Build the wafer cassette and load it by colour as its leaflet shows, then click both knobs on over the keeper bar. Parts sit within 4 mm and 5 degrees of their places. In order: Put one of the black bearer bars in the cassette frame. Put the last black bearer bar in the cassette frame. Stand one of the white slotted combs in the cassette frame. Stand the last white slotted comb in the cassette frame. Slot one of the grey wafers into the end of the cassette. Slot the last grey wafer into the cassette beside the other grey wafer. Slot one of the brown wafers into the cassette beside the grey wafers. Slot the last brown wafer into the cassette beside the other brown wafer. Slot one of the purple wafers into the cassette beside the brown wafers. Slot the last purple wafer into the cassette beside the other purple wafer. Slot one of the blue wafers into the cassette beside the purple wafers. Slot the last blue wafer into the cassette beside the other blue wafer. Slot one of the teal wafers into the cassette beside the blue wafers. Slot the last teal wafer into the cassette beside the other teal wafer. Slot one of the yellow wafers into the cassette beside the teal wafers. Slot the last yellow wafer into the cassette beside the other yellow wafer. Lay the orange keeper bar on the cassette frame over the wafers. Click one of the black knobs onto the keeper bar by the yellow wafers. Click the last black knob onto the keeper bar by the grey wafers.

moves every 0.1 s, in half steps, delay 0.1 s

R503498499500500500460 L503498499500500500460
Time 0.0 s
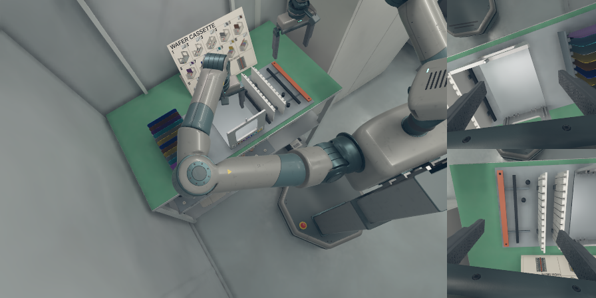C567 R547693436500600500407500463128e631637441 L478701372500600500407500463128e466636287

R504510501500498500460 L510492495501500503460
R503532503500496500460 L523482488501500504460
R506566508500494500460 L545466477501502511460
R506598513500492500460 L567448467503504516460
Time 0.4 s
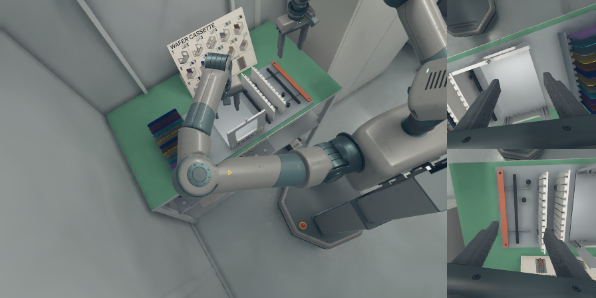C567 R547696436500600500408500462065e631638441 L480700371499600500407499463062e467635287

R509624518500490500481 L583434457504506520472
R508636520499488502500 L591428454503506522500
R508638520499486502500e503580528 L594426450503506522500
R508640520500486500500 L594426450503504522500
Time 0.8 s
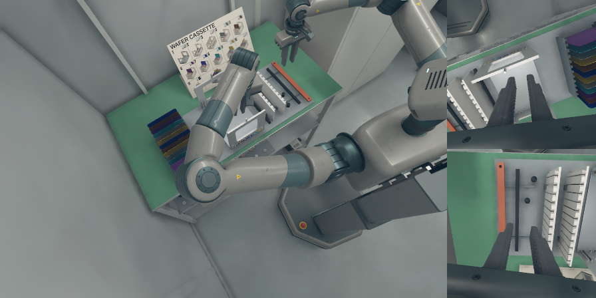C567 R547713439500600500410500457031e632649447 L492691365488599503407490465020e472627283

R507640519502486501500 L596426449503504522500
R507640519502488501500 L596426449501504521500
R507624517501488503500 L596424449501506521500
R506598513 L596424451501506521500
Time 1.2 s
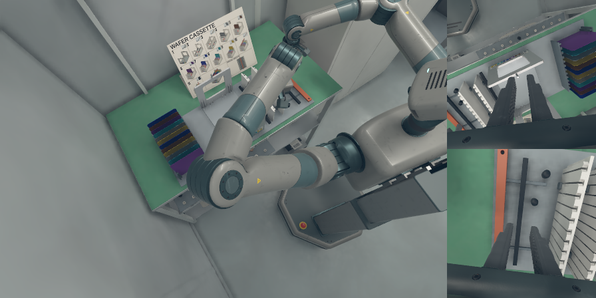C567 R548740443501600500414500450031e633663450 L509677356473596505408476468020e484613279

R506562508499494502500 L598424452502506520500
R505530504 L596426451504504520500e588438480
L586434456503504518500e571452489
L566448465501504515500e554466494
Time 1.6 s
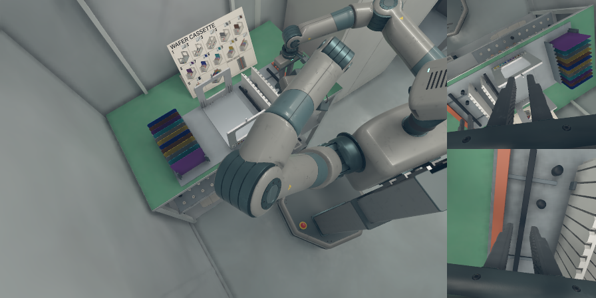C567 R549751444500600499415500447031e633671452 L524665349461592508411465470020e500600274

R500500500502500501500 L545466479
L525482489
hold
hold
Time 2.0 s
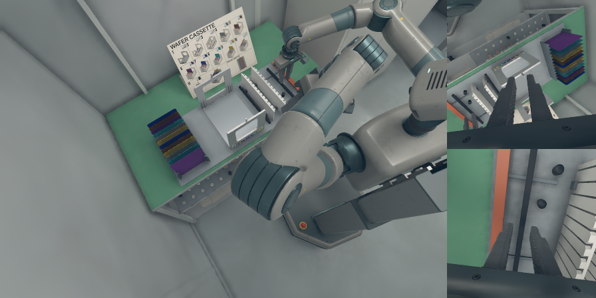C567 R549751445500600500415500447031e633672452 L531660345456590509413461471020e508596273

hold
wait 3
R505496497 L505498497
L507496498
hold
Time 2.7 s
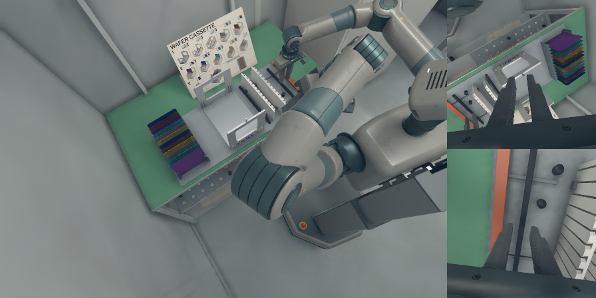C567 R549751445500600500415500447031e633671452 L532659345457590509413461471020e508596273

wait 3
R504498499
hold
R508496501 B500501501
R510496503 B500502502
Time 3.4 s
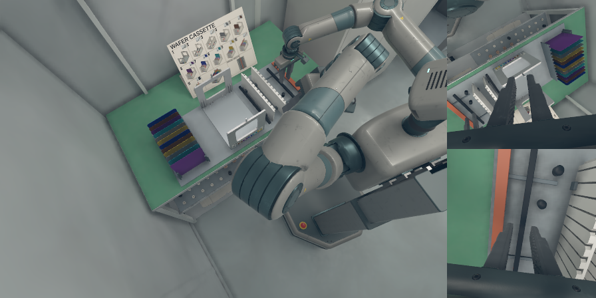C567 R549751444500600500415500447031e633671452 L532659345457590509413461471020e508596273

R513498504 B500503503
R515498505500502500500 B500503503
R519498506 B500504504
R525498508500502500500 B500505505
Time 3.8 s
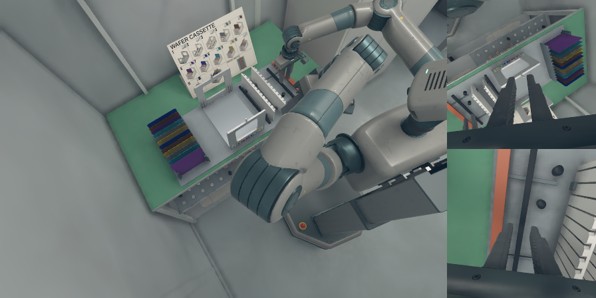C567 R549751444500600500416500446031e633671452 L531659344457590509413461471020e508596272

R529498509500502500500 B501505505
R530498510500504500500 B501506505
R534498513 B500507506
R537498514500504500500 B500507508
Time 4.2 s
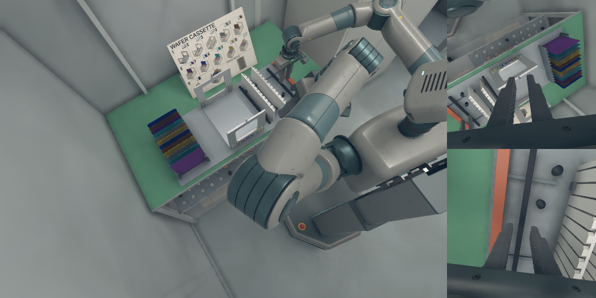C567 R548751444500600500416500446031e632671453 L528659342457590508413461469020e506596269

R541498515500504500500e537490510 B500508508
R545498517500504500500e539490510 B500509508
R547498517500504500500e542494512 B501509509
R549498518500506500500 B501510510
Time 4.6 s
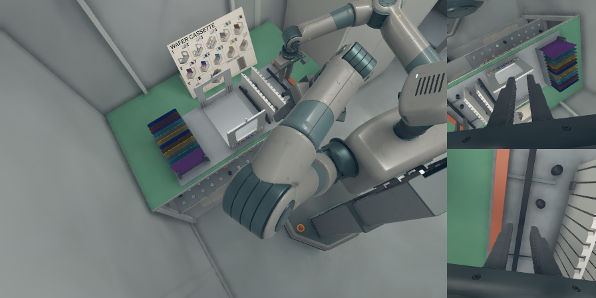C567 R548751444500600500416500446031e632670454 L525659339457590507414461467020e504596265

R552500521500506500500 B500511511
R556500522500506500500 B500511511
R558498521500506500500 B501511511
R562498524500506500500 B501512512
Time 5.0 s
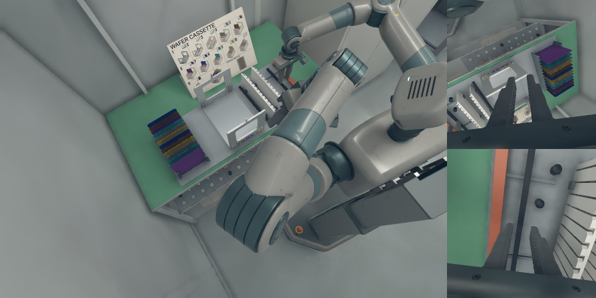C567 R548751444499600500416500446031e631669455 L519659334456590506415461464020e501595260

R563498527499506497500 B500513513
R563498527501506498500 B500513513
R565496525500508500500 B501514513
R571498527500508500500 B501514514
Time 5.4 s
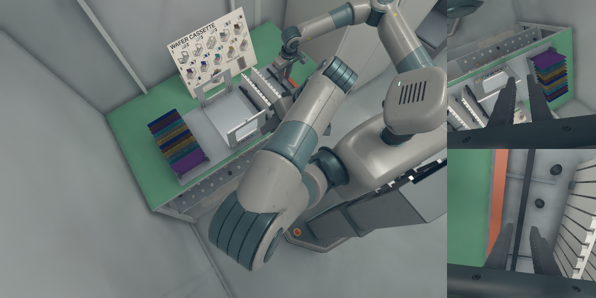C567 R548751444500600500416500446031e631669456 L513659328456590504417461461020e498595253

R573498528500508500500 B500515514
R575498528500508500500e573494507 B500515514
R577498529500508500500 B501515515
R577498529500508500500 B501515516
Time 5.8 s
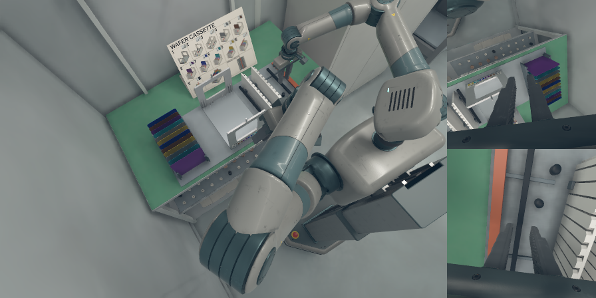C567 R548751444500600500416500446031e631669456 L508659322456590502418461458020e495595246

R578500532499508497500 B501516516
R580498532499508497500 B500516515
R580498532501508498500 B500517516
R583498531500508500500 B501517516
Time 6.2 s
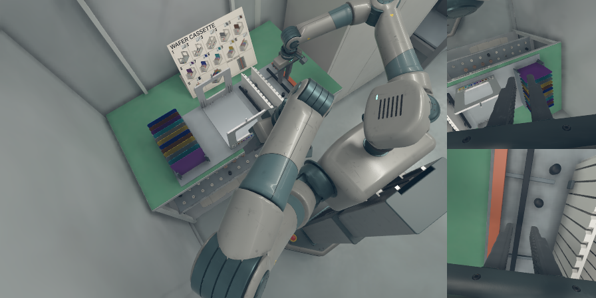C567 R547751444500600500416500446031e631669456 L500659313456590500420461454020e492596237

R584498533500508500500 B501517517
R583498535500508500500e583500495 B500517517
R586498534500508500500e582498493 B500517517
R586498532500510500500 B501517516
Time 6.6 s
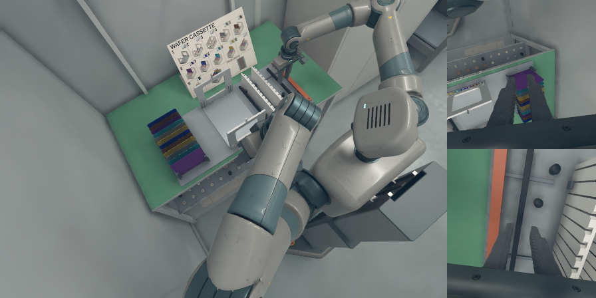C567 R547751444500600500416500446031e631670454 L494659305456590498423461450020e489595228

R586498534501510498500 B501517517
R586500534501510498500 B501517517
R584498533501508498500 B501517517
R586498534500508500500 B501518517
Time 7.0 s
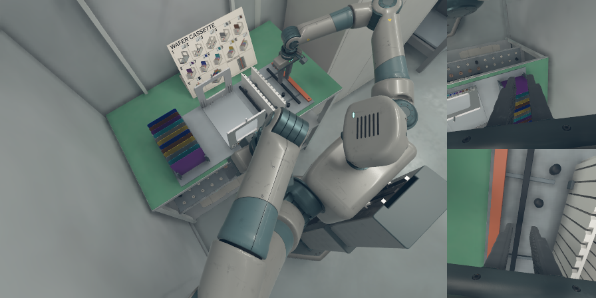C567 R547751444500600500416500446031e631670450 L488659296456590496425461446020e486595219

R586498534500508500500 B500518517
R584498531500510500500e584504481 B500517517
R584498531500510500500 B501517517
R584498533501510498500 B501517516
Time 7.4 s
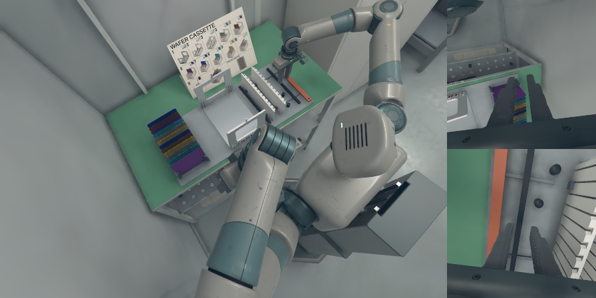C567 R547751444500600500416500446031e632672446 L482659286456590493428461442020e484595209

R581500535501508498500 B501517516
R582498533501508498500 B500516516
R583498531500508500500 B500516516
R581496530500508500500 B501516516
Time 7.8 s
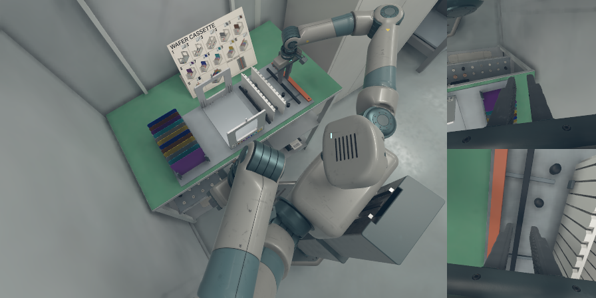C567 R547751444500600500416500446031e632673441 L476659277457590491431461439020e483595200

R579498530500508500500 B501516516
R574498530501508498500 L499500497 B500515515
R574498530501508498500 B500515515
R573498528500508500500 B501515514
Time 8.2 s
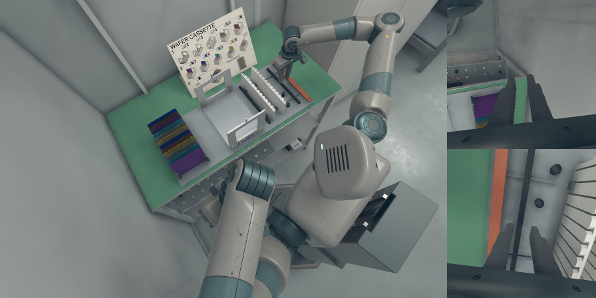C567 R548751444500600500416500446031e632676435 L471659266457590489435461435020e482595191

R571498527500508500500 B501514514
R569498527500508500500 B501514514
R567498526501508498500 B501514513
R563498525503506499500 B500513512
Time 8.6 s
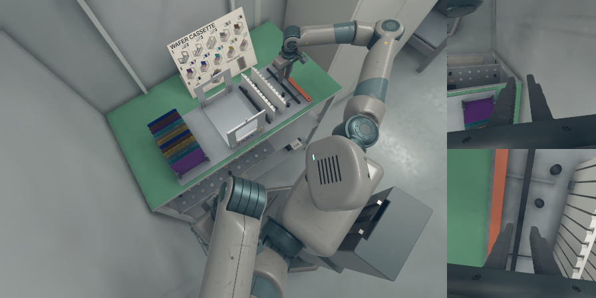C567 R548751444499600499416499446031e631678429 L467659257458590487438461432020e481595182

R562498524503506499500 B500512512
R560498522500506500500 B500512512
R558498521500506500500 B501511511
R553498519500506500500 B501511511
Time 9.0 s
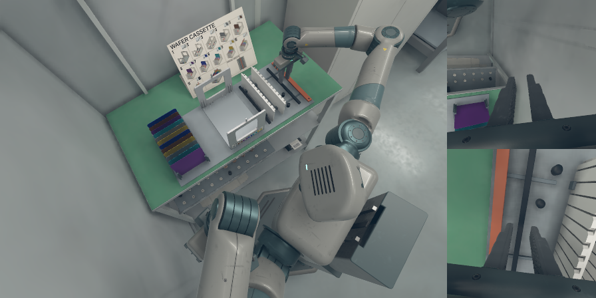C567 R548751444500600500416500446031e631680423 L465659250458590485440461430020e481595175

R550498520 B500510510
R548498520500506500500 B500510509
R547496517 B501509509
R544496514501504498500 B501508509
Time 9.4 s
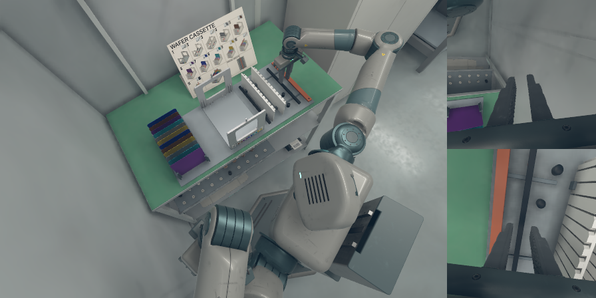C567 R548751444500600500416500446031e630682418 L462659244459590484442461429020e481595169

R537498514501504498500 B500507508
R536498514 B500507506
R534498511500504500500 B500507506
R529496509502504501500 B500506506
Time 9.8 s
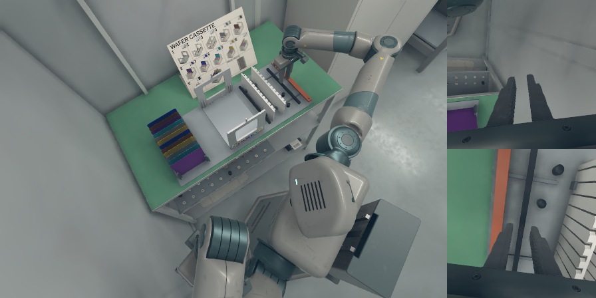C567 R549751445500600500416500446031e628683415 L461659239459590483444461427020e481595165

R525496508 B500505505
R523498507 B500504504
R519498506500502500500 B500504503
R515498505 B501503503
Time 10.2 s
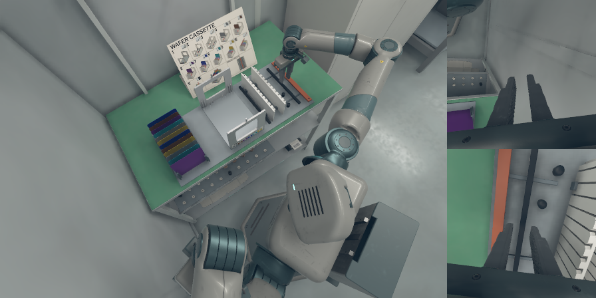C567 R549751445500600500416500446031e628684412 L460659235459590483445461426020e482595162

R512498502
R508498501 B500501501
hold
hold
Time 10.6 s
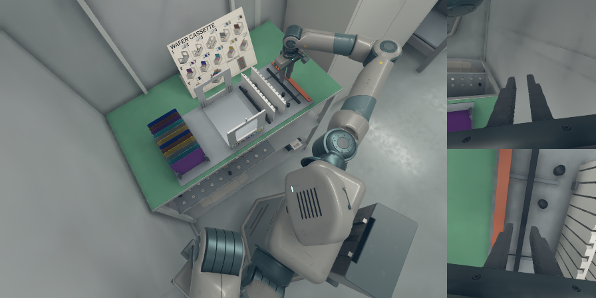C567 R549751445500600500416500446031e627684411 L459659234460590482446461426020e481595161

hold
hold
R495508496
R489522494
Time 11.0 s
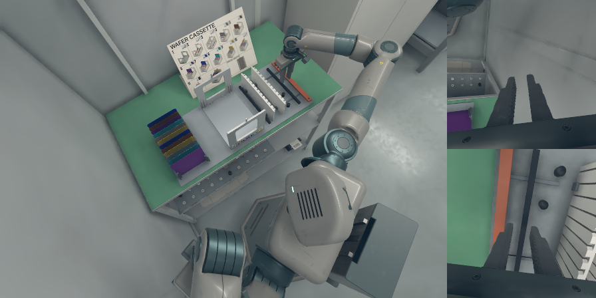C567 R550751445500600500416500446031e628684411 L459659234459590482446461426020e482595161

R492540493
R496554494
R499554497
R501546498
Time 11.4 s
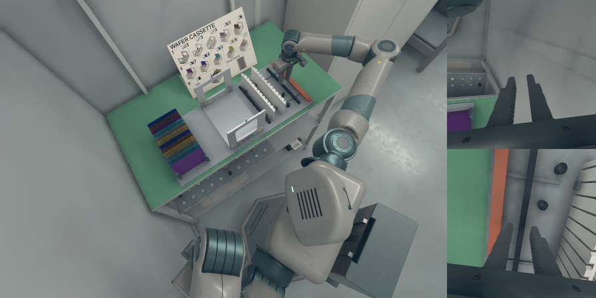C567 R548757444500600500416500446031e626684411 L459659234460590482446461426020e482595161

R501528498
hold
hold
R499498497500500500470
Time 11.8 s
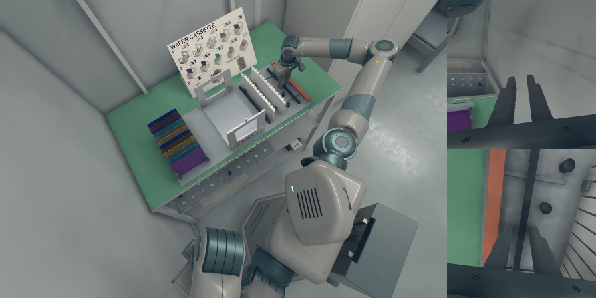C567 R548763444500600500416500446031e626684412 L459659234460590482446461426020e482595161

hold
hold
hold
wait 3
R501496496
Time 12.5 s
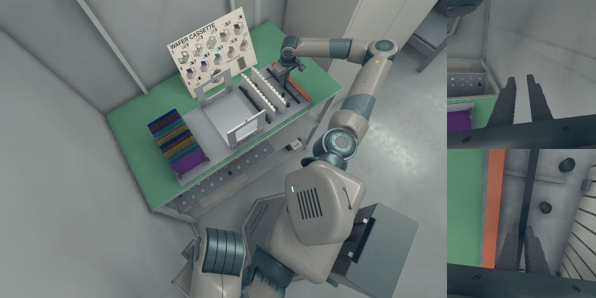C567 R548763444500600500416500446011e626684412 L459659234460590482446461426020e482595161

R500496494
hold
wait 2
R499480497
R499458497
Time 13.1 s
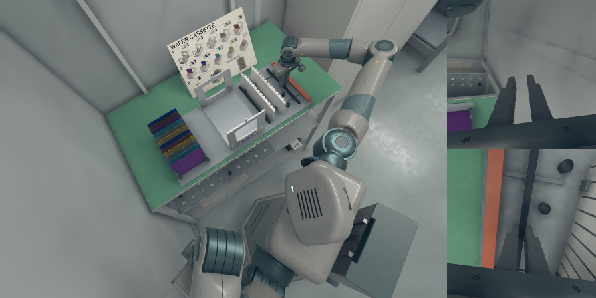C567 R548763444500600500416500446011e626684412 L459659234460590482446461426020e482595161

R499422497
R499394496
R489378488500496500500
R475380479501492498500
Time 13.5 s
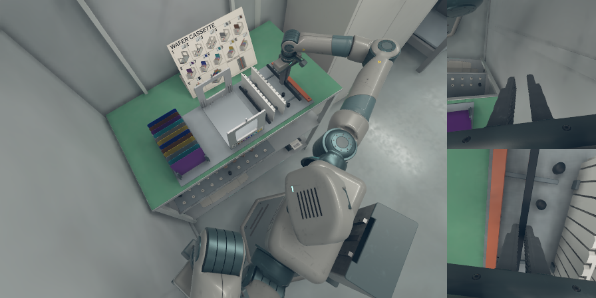C567 R548755444500600500416500446011e626683411 L459659234460590482446461426020e482595161

R445408463501482498500
R418440448501472498500
R399470434498466499500
R391486429500462500500
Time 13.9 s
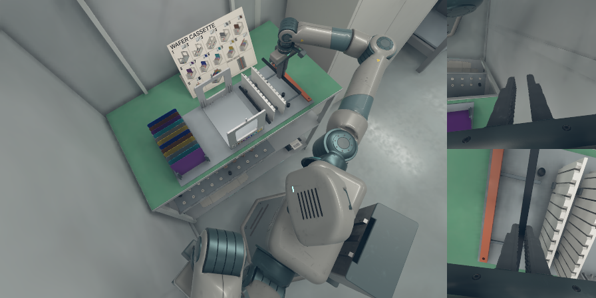C567 R540737439500600501421500439011e621681415 L459659234459590482446461426020e482595161

R389494426500462500500e410476538
R389496426499462502500e404472536
R389496426499464502500
R389496426499470502500
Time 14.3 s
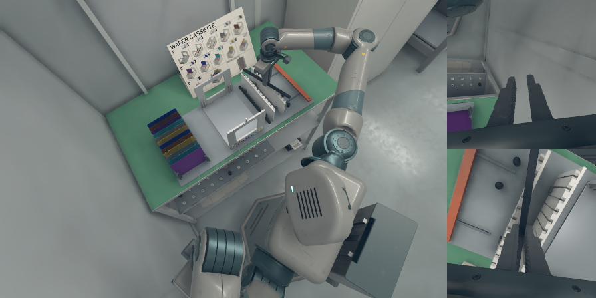C567 R522735427501600501436501423011e605677422 L459659234460590482446461426020e482595161

R387496426499478502500
R387500426500486500500
R387508428500492500500e374480518
R391518429e374484512
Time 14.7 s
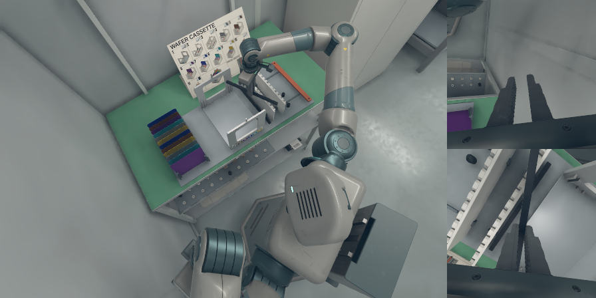C567 R503735415500600501448501415011e587674426 L459659234459590482446461426020e482596161

R396536433e384494507
R406550438
R426552449
R447542464
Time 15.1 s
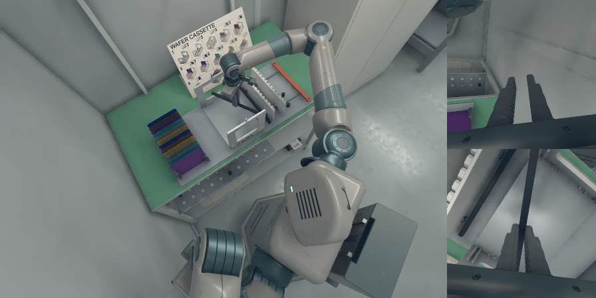C567 R485741404501600501449501414011e566672428 L459659234460590482446461426020e482595161

R471524480
R489510490499500502500
hold
hold
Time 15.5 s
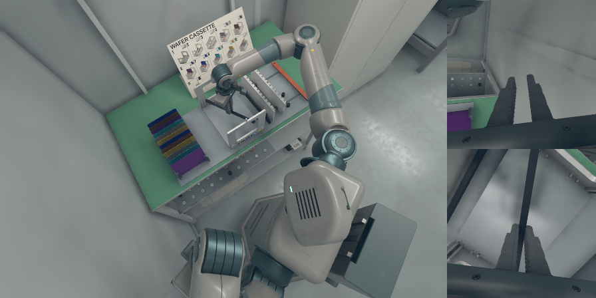C567 R478746400501600500449501414011e558674427 L459659234460590482446461426020e482596161

hold
hold
R497512497500508500500
R494528494500520500500
R488548492500532500500
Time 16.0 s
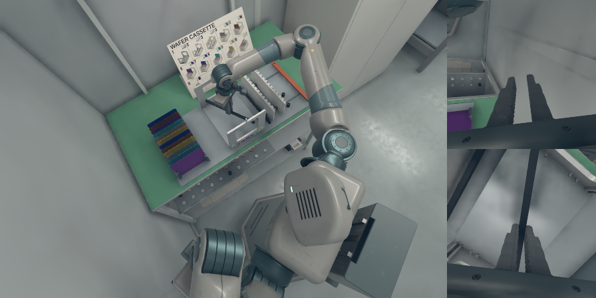C567 R478747399500600500448500414011e558674427 L459659234460590482446461426020e482596161

R484558491499538502500
R479552487499544502500
R476538484499544502500
R475522481500544500500e466504495
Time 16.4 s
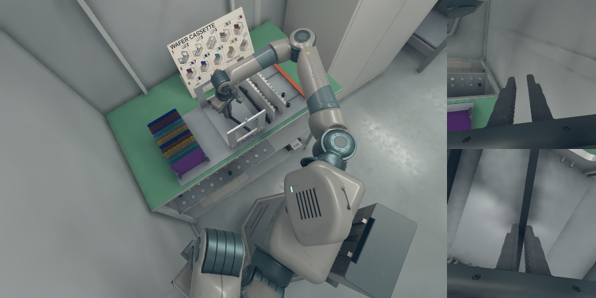C567 R475756398500600500432500427011e555679427 L459659234460590482446461426020e482596161

R476516482500538500500
R483514486500528500500
R490518493
R497518497
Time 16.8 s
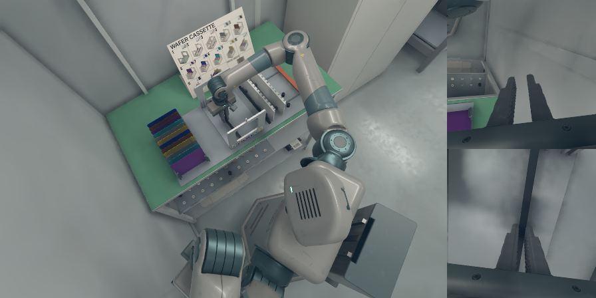C567 R471760395500600500417500444011e549680426 L459659234460590482446461426020e482596161

R501516498
R503510499
hold
R501500498
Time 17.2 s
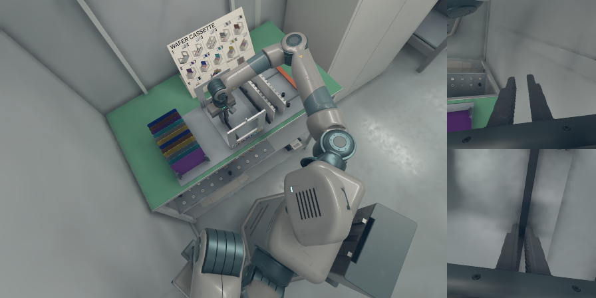C567 R471762395500600499416500446011e549681426 L459659234460590482446461426020e482596161

hold
hold
R501498498500500500515
hold
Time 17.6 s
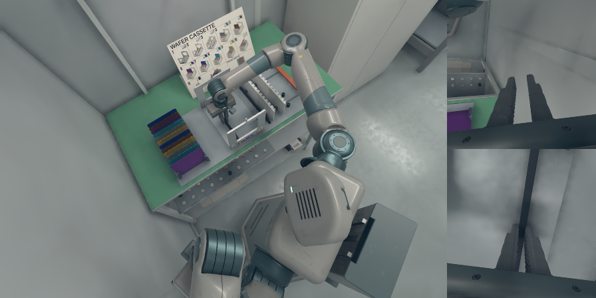C567 R471763395500600500416500446011e549681426 L459659234460590482446461426020e482596161

hold
hold
R503488499
R503468499
R503434499
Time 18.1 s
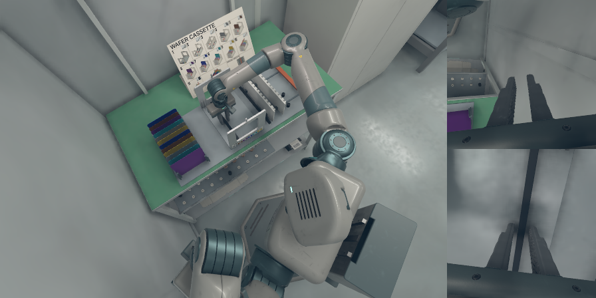C567 R471762395500600499416500447026e549681426 L459659234460590482446461426020e482596161

R501398498
R501370498
R501358498e504430495
R518370508
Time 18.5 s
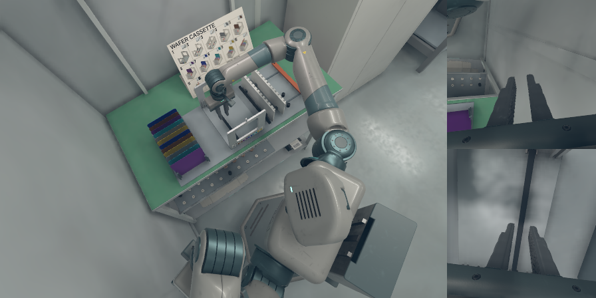C567 R471745395499600500416499447026e550675426 L459659234460590482446461426020e482596161

R548398526
R582434545500500500494
R606464562
R621486568
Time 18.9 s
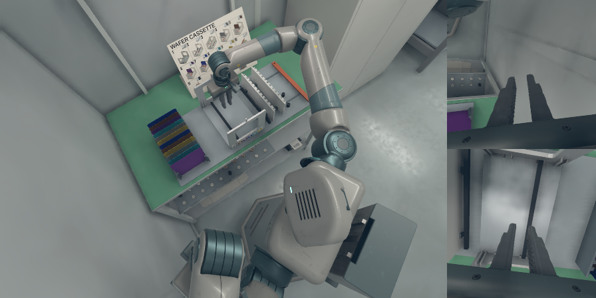C567 R479729400499600500416499446020e558667426 L459659233460590482446461426020e482596161

R624494572
R617512567501500498500
R603536558e609528489
R577570542e579532490
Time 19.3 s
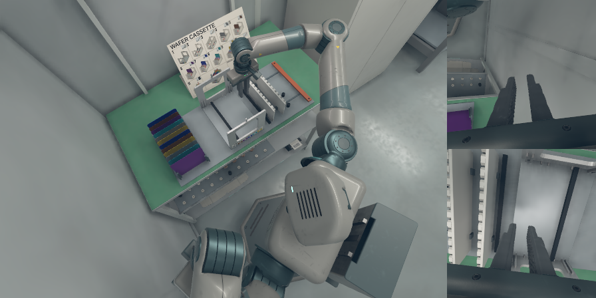C567 R497729411499600499416499446020e580671427 L460659234460590482446461426020e482596161

R543602522e546532494
R518612508
R506598500
R503566499
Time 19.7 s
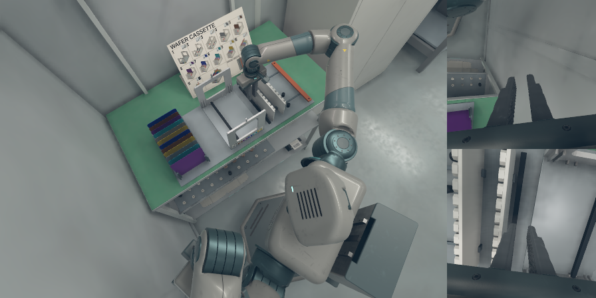C567 R506746417500600499416500446020e590676426 L459659234460590482446461426020e482596161

R501534496
hold
R501502498
hold
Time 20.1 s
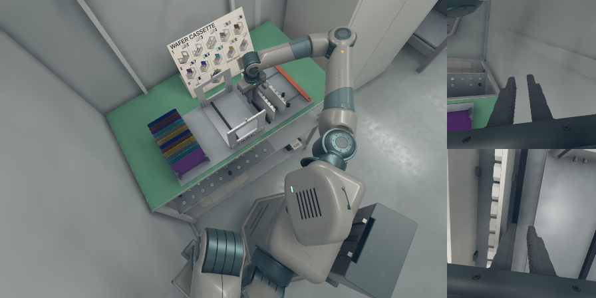C567 R506752417500600500416500446020e590679426 L459659234460590482446461426020e482596161

hold
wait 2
R501510496
R501524496
R501540496
